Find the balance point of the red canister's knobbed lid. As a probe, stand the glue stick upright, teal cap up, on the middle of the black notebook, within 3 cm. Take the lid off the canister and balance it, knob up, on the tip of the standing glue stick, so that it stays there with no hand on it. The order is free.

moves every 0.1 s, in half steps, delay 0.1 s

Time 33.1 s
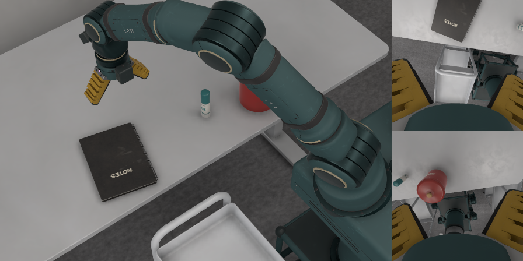C552 R542764588500600500582500558087e610690544 L446770490500600500582500558087e504685441

hold
L508508507501500502500
L521522517504500502496
L536538530507502505500
L546550540511502507493
L554556546512500509500
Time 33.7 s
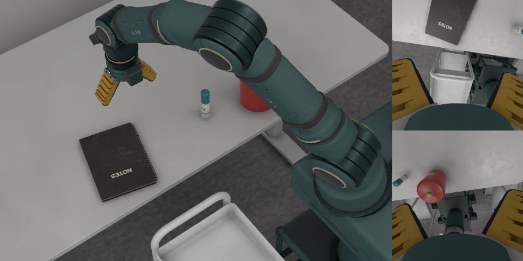C552 R542764588500600500582500558087e610690544 L451775494497600503582500557081e505684442

L559562550512500509496
L562566553513502507500
L563568555515502509496
L561566552513502510500
L563566552513502510496
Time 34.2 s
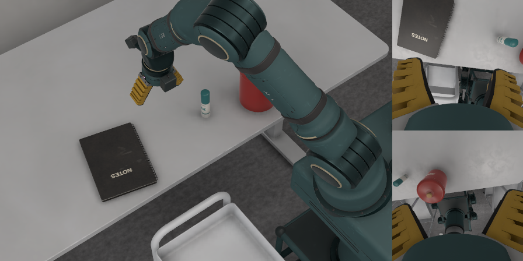C552 R542764588500600500582500558087e610690544 L467792508490598515583500556074e505685448

L563568555515502509500
L562566553513502507496
L563568555513500507500
L565566553513500510496
L561562552513502510500
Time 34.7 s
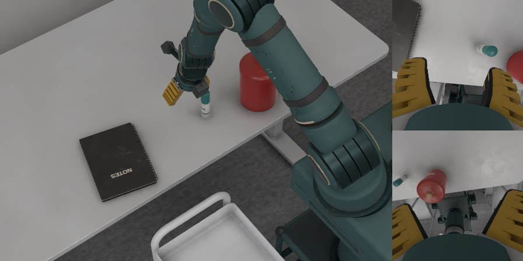C552 R542764588500600500582500558087e610690544 L483810522483595527583499556065e510689470

L554556546512502509497
L544550537511500507500
L533538530508500507500
L520522520
L509510508
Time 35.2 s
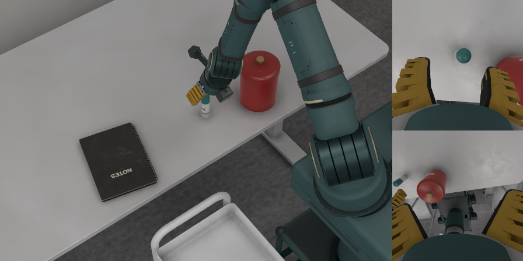C552 R542764588500600500582500558087e610690544 L496823532477591535584500555063e531699498

hold
hold
L501502502501500502488
L498518507
L494536515500502500484
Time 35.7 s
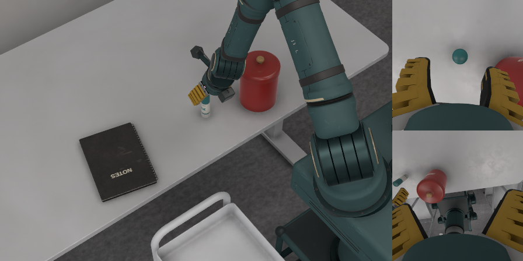C552 R542764588500600500582500558087e610690544 L496824533476590536584500555063e533700500

L489550521
L487552523
L489544519
L491530512
L497516505
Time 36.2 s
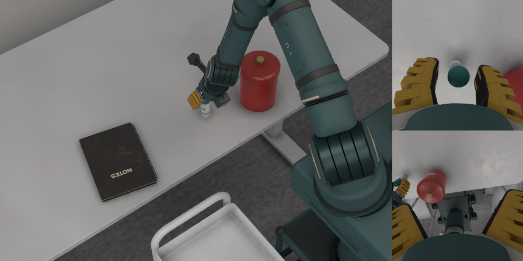C552 R542764588500600500582500558087e610690544 L493836538477591535584500554049e530711507

hold
L500500500
L499500498500500500465
hold
hold
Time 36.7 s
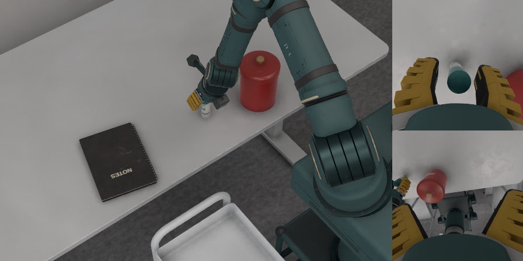C552 R542764588500600500582500558087e610690544 L493837538477591536584500554049e529713508

hold
hold
hold
hold
hold
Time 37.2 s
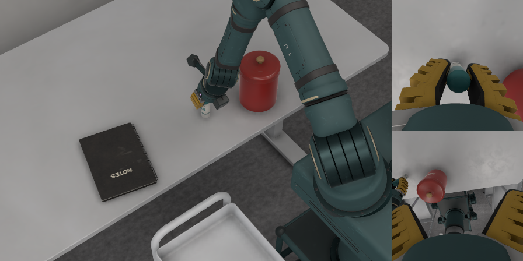C552 R542764588500600500582500558087e610690544 L493837538477591536584500554021e529713508

L500486500500496500494
L496468498500492500500
L481450489500488500500
L464446477500486500500
L439460461500482500500
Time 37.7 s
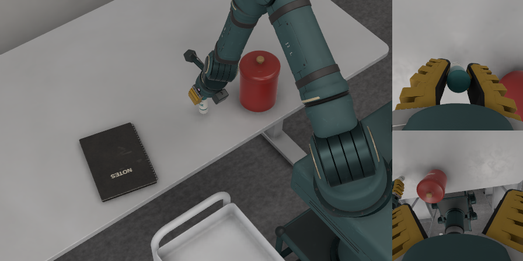C552 R542764588500600500582500558087e610690544 L491829536475591534581500559021e529708505

L419482449500480500500
L409496442500478500500
L409500442500478500500
L410502441500478500500
L408502440500478500500
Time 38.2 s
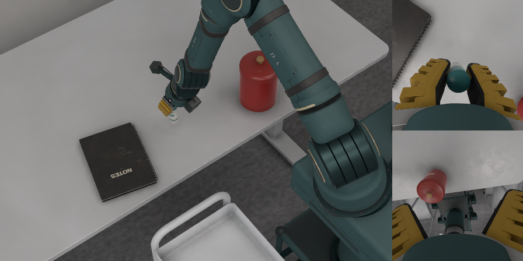C552 R542764588500600500582500558087e610690544 L469826523469591529568500573021e516704494

L408502440500478500500
L410502441500478500500
L410502441500478500500
L413504444501480502500
L426512451501484502500
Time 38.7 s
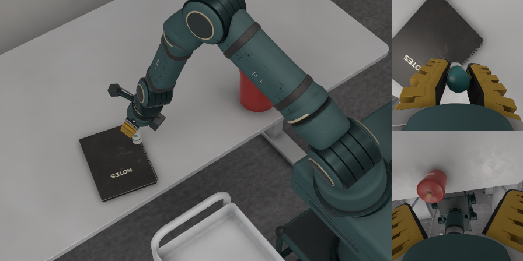C552 R542764588500600500582500558087e610690544 L445827508464591522552500585021e499707481

L440520458500488500500
L463524476
L480524488
L492516496
hold
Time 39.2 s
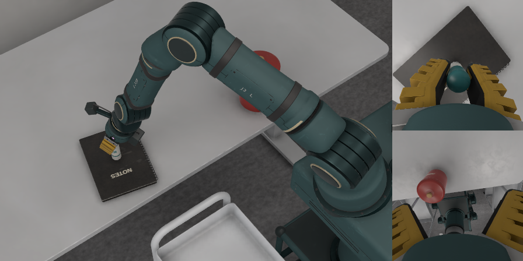C552 R542764588500600500582500558087e610690544 L434832500463591519546500589021e490714473

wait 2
L500500500
hold
L500504500
L500506500
L500506500
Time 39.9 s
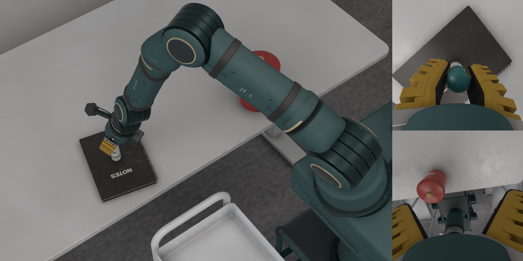C552 R542764588500600500582500558087e610690544 L434833500463591520546500589021e489714473

L500504500
L500504500
L500506500
L500500500
hold
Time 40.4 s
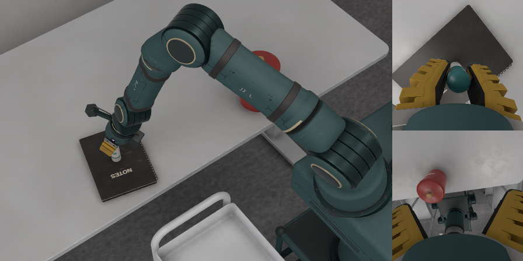C552 R542764588500600500582500558087e610690544 L434834500462591520546500589021e489715474

hold
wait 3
L500500500500500500539
hold
hold
hold
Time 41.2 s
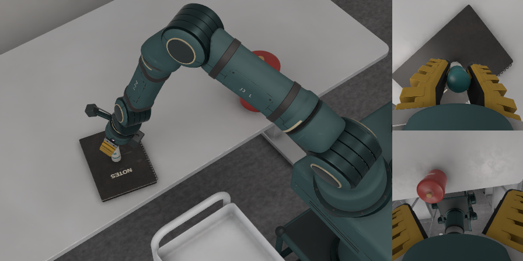C552 R542764588500600500582500558087e610690544 L434833500463591520546500589022e489715474

hold
hold
hold
L503488498
L509468495
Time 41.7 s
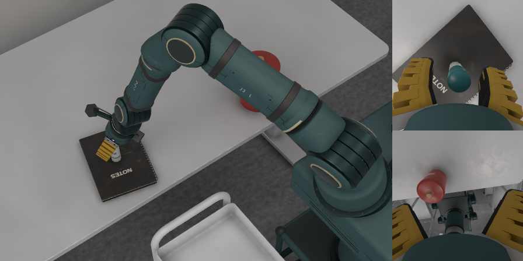C552 R542764588500600500582500558087e610690544 L434833500463591520546500589058e489715474

L517446492500500500503
L521432488500500500504
L521432488
L518442491
L512462496
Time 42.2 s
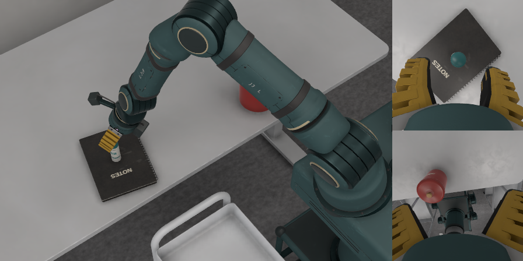C552 R542764588500600500582500558087e610690544 L438818497462591520546500589063e495703469

hold
L500498500
hold
hold
L513498507500504500500
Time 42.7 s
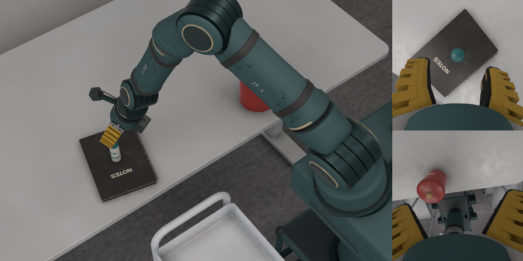C552 R542764588500600500582500558087e610690544 L439815497463591520546500589063e497699466

L531496517499508498500
L552492531498514497500
L566490539496518498500
L580490547496520498500
L589488552496522498500
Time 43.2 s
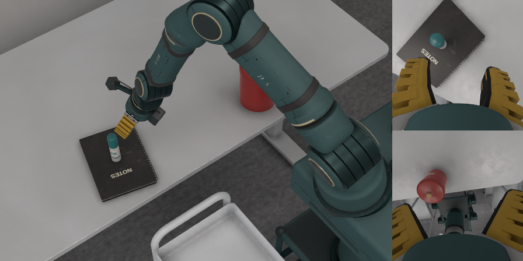C552 R542764588500600500582500558087e610690544 L451813504466591522556501583063e502696470

L589488552496524495500
L589488552496524495500
L588488553495524497500
L590488554495524497500
L592490552496524495500
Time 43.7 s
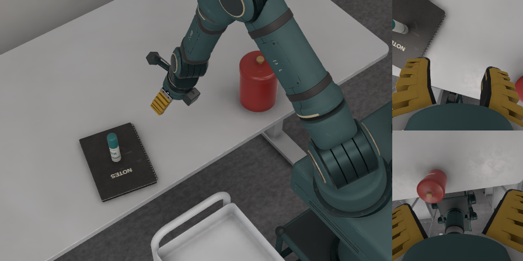C552 R542764588500600500582500558087e610690544 L475810518474593525572502569063e515690477

L589490552498524497500
L589488552496524498500
L589488552495524497500
L589488552496524495500
L588488551496522495500
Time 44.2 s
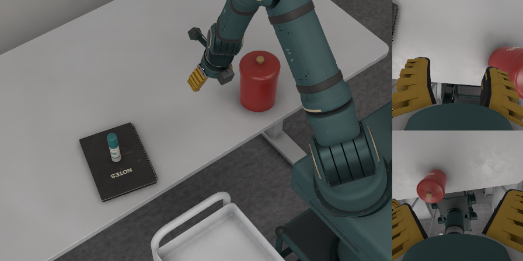C552 R542764588500600500582500558087e610690544 L498807531482595526586502552063e526687482

L590488554496524495500
L590488554498524497500e520500512
L585490550498524497500
L577490544496520498500
L565492538496518498500
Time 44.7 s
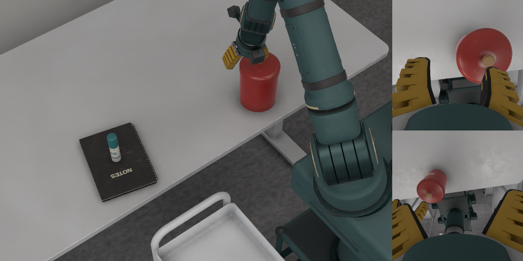C552 R542764588500600500582500558087e610690544 L521804544490596526595501533063e533686485

L551494529498514497500
L529496518
hold
L503498500500502500500
L500500500
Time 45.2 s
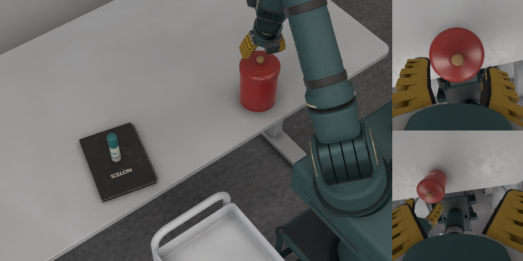C552 R542764588500600500582500558087e610690544 L531803549493597525597500525063e535687488

L500502500500500500485
L498512504
L498526507500500500480
L497540512
L495546514
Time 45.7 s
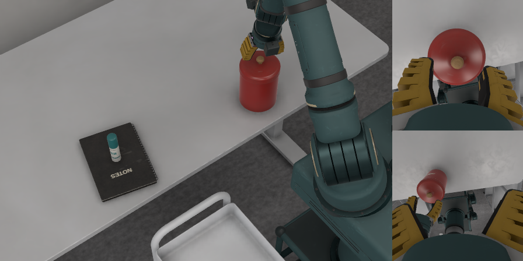C552 R542764588500600500582500558087e610690544 L531806550493597525597500524048e535689490

L497538512
L498528507
L500518503
hold
hold
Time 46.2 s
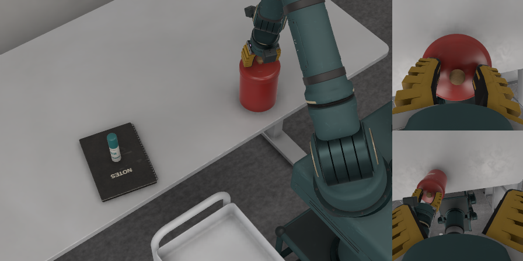C552 R542764588500600500582500558087e610690544 L530814553494597525597500524045e536695497

L500498500500500500467
hold
hold
hold
hold
hold
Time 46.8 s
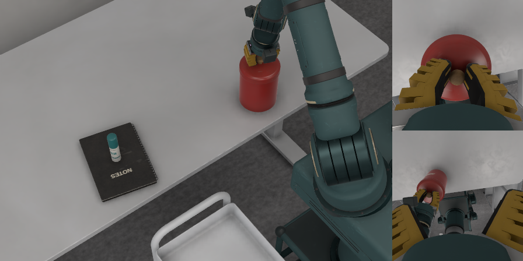C552 R542764588500600500582500558087e610690544 L530814553494597525597500524019e536695497

hold
L500496500500500500494
L500490500
L498480501
L498470501
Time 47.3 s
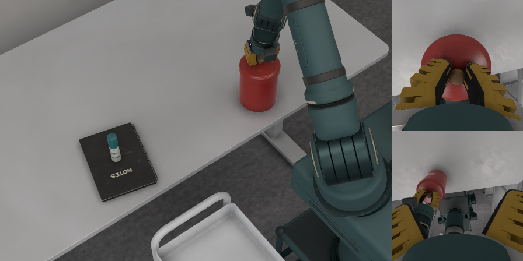C552 R542764588500600500582500558087e610690544 L530813553494597525597500524019e536694496

L500466500
L502466499
L500478500
hold
L500500500
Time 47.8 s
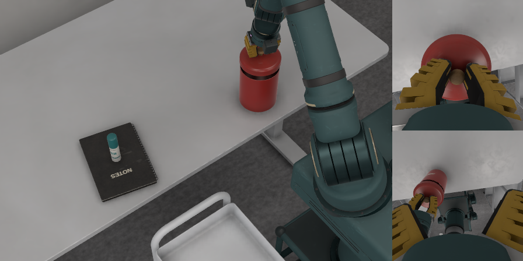C552 R542764588500600500582500558087e610690544 L530805553494597525597500524019e535690491

hold
hold
L489500493500496500500
L473500485500492500500
L456498476500488500500
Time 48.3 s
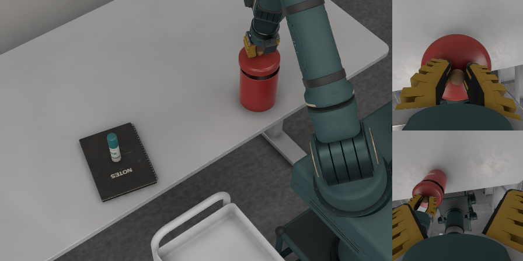C552 R542764588500600500582500558087e610690544 L529805552493597525597500526019e535690491

L441498467500482500500
L429498461500478500500
L417500456500476500500
L409500452500474500500
L405502447500472500500
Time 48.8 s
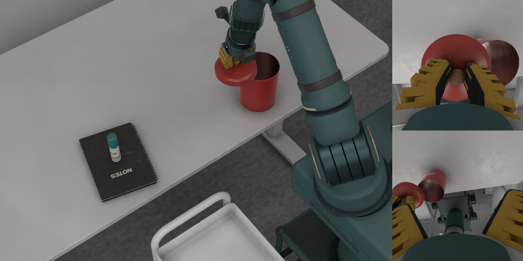C552 R542764588500600500582500558087e610690544 L510805542489597523590500543019e528688486

L407504449500472500500
L407504449500472500500
L408506450500472500500
L408506450500472500500
L405508447500472500500
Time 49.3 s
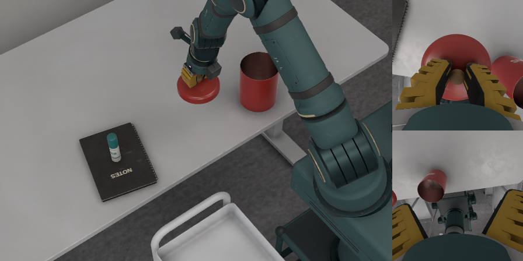C552 R542764588500600500582500558087e610690544 L486806529484597520576500565019e517689478

L405508447500472500500
L407508449498472501500
L408508450500472503500
L408510450501472502500
L409512449500472500500
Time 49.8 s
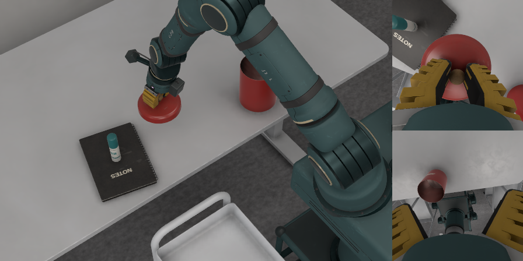C552 R542764588500600500582500558087e610690544 L461809516479597515557500582019e506693472

L409514449500478500500
L412516452500488500500
L424516458
L437516465
L452514474
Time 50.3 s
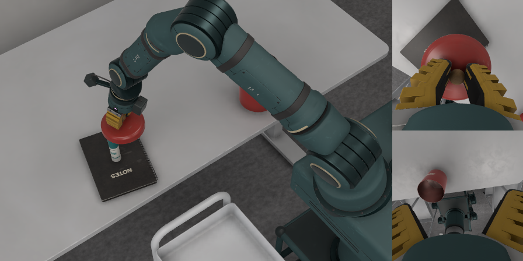C552 R542764588500600500582500558087e610690544 L439813504478597512546500589019e495701465

L464510480
L480506488
hold
hold
L501500502
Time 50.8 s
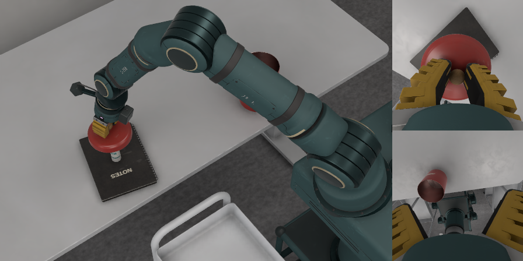C552 R542764588500600500582500558087e610690544 L432815500477597512546500589019e490705461

hold
L500502500
L500504500
L501508502
L501510502
L501510502
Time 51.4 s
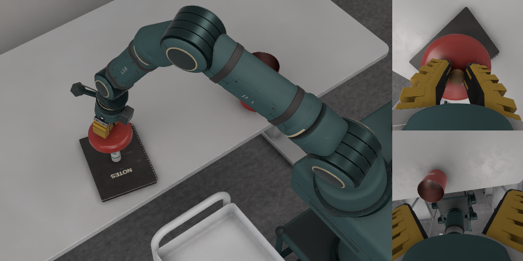C552 R542764588500600500582500558087e610690544 L433816500477597512546500589019e489706462

L501510502
L501510502
L500510500
L500510500
L500508500
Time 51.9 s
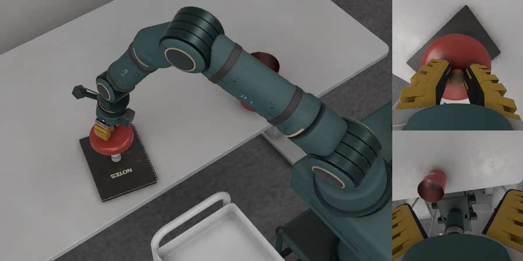C552 R542764588500600500582500558087e610690544 L433819501477597512546500589019e489707463

L500506500
L500504500
L500504500
L500504500
L500504500
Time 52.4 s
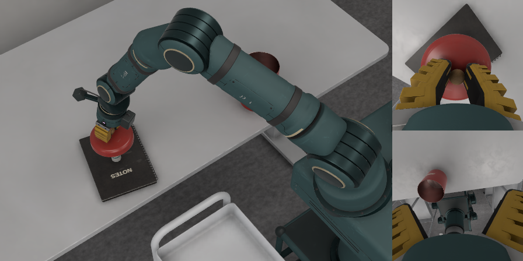C552 R542764588500600500582500558087e610690544 L433820501477597512546500589019e488708463

L500500500
hold
hold
hold
hold
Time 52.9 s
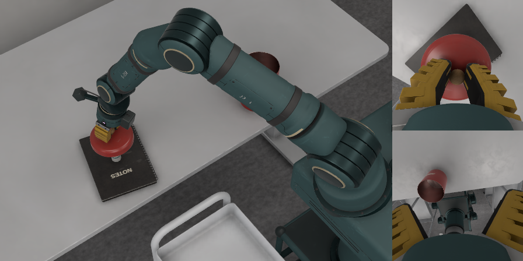C552 R542764588500600500582500558087e610690544 L433820501477597512546500589019e488708463

hold
L500500500500500500532
hold
hold
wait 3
L500498500500500500505
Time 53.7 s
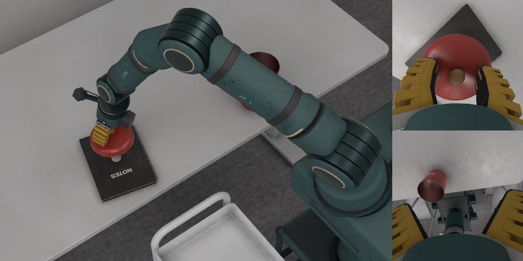C552 R542764588500600500582500558087e610690544 L433820501477597512546500589050e488708463

L502480499
L506458498500500500510
L520434490
L538422480500500500512
L558422470
